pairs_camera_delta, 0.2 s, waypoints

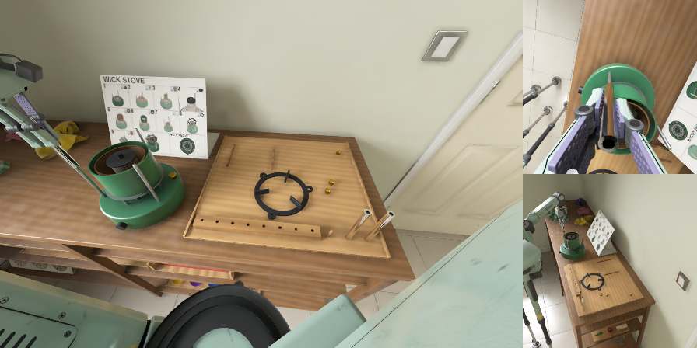R -470 -82 398, 0 70 72, -16 -71 69, 14. Base. Head -28 46. Camera 507, 0 -69 -72

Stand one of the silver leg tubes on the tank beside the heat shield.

position x=+0 y=+21 z=+21 rotation rx=+0.1 ry=+0.1 rz=-0.1 grip=-6 | base forward=+0 left=+0 turn_left=+0.0
